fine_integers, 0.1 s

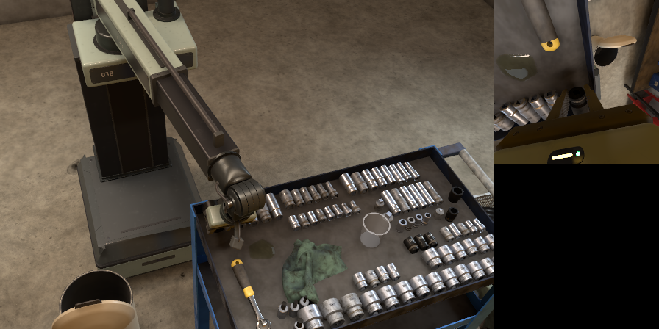R 731 105 936, -39 -10 -92, 0 -99 11, 35. Camera 1470 -147 2063, -61 26 -75, 33 94 5
73098,10520,93582,29745,-358,-5973,3496

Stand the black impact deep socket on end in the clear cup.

73205,10536,96705,29625,-353,-6290,0
